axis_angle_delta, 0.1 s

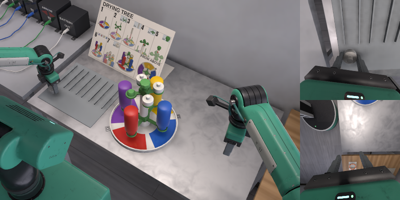R 512 -331 331, -1 -1 -100, 99 17 -1, 60. L 535 507 24, 1 0 -100, -22 -97 0, 42. Base. Camera -48 -359 1141, 54 31 -78, 54 -84 4

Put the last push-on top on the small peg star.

right position: 0.0 0.0 0.0
left position: 0.0 0.0 0.3; gripper: 3.2
base: 0.0 0.0 0.0
